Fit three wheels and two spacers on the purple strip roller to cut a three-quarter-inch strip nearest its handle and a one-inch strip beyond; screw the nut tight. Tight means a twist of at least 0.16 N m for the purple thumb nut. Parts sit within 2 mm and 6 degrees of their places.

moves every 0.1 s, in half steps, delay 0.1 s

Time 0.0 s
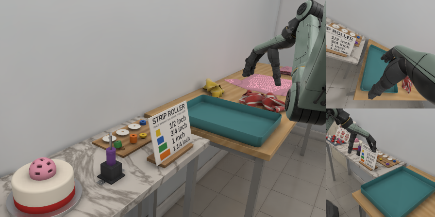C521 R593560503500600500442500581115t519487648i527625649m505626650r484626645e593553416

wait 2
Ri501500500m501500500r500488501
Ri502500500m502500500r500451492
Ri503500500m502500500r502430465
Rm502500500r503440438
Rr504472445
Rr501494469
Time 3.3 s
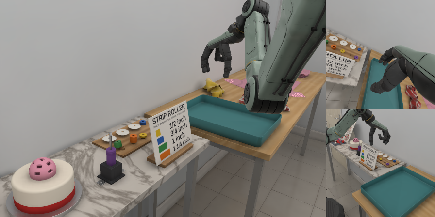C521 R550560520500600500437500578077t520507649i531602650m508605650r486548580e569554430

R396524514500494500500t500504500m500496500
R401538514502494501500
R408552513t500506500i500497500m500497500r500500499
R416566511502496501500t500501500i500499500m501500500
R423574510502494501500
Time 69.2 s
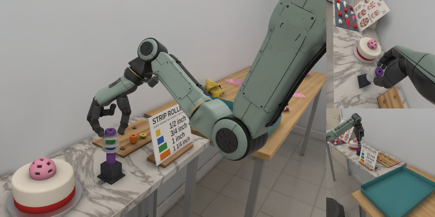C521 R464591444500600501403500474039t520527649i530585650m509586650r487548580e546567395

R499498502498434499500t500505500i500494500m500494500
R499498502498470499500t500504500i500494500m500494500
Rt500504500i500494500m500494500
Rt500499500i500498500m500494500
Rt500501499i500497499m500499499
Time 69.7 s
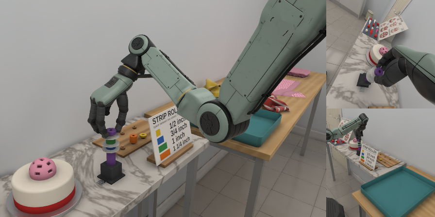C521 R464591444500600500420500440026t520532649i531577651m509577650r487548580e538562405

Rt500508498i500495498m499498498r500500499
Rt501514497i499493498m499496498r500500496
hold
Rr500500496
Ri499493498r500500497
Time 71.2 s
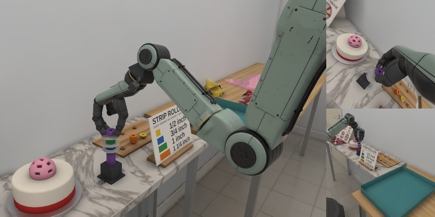C521 R464591444500600499409500541021t518535648i532575650m508575649r487551568e552570385

R498498499502556501500
R498498499501554498500
R499498497501554498500
R498498499502540501500
R498498499502526501500
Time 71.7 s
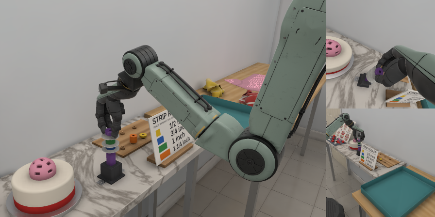C521 R464591443500600500442500581021t518535648i531575650m508575649r487552568e552570381

R501498498501520498500
R500498500501520498500t508531489r500500499
R498498499500520500500
R498498499500520500500
R498498499500520500500
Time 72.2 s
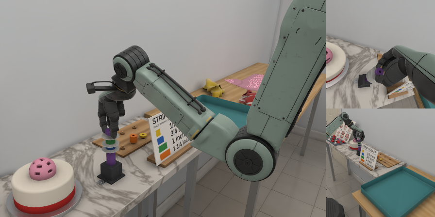C521 R464591443500600501459499591021t517535648i532575650m508576650r487552567e550570381

R500500500500498500500t510531488
hold
hold
hold
hold
R500500500500496500500t508527491i497485495m500487495
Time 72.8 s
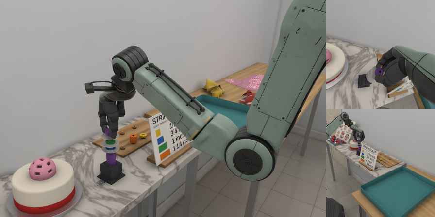C521 R464591443500600501460499591021t518535648i532575650m508576650r487552567e550570381

R500498500498490499500t504511497i498494498m500495498
R500498500498486499500t499500500i500501500m499500500
R500500500500488500500t499500500i500499500m499500500
R501500498500494500500i500499500
Rt500501500i500500499m501501500
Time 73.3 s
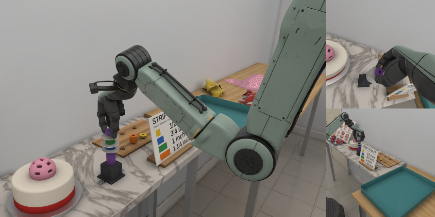C521 R464591444500600500451500587025t518533648i532577650m507576650r487552567e551570381

Rt500500499i500502500m501502500
Rt501496499i500506499m500506499r500499501
Ri499507500m500507500r500498506
Rt502497501i499505500m500505500r500497509
Rt501500501i499501500m500501500r500498509
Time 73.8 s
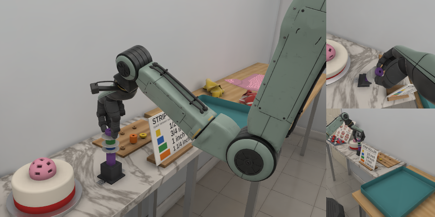C521 R464591443500600500451500587033t518530648i532582650m508582649r487551569e551570381

R500496500t501498501i500502500m500502500r500499506
R500482500t500494500i500506500m500506500r500500504
R500466500t500493500i500507500m500507500
R500446500
R500432500
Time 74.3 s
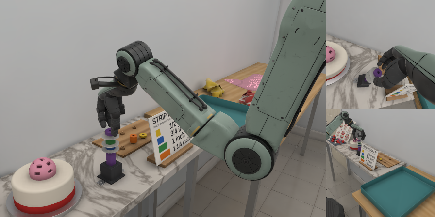C521 R464587443500600500451500587046t519524649i531589650m508589650r487549579e549570382

R500426500
R500428500
R499442502
R499458502
R500478500
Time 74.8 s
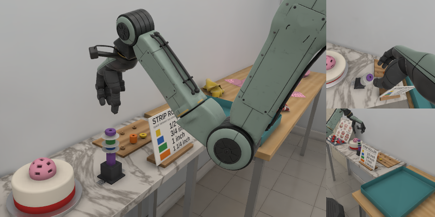C521 R464569443500600500451500587050t519522649i531590650m508591650r487549579e540567387

hold
hold
hold
R500516500500490500500t501503500i500497500m500497500
R500532500500480500500t501505500i500499500m500499500
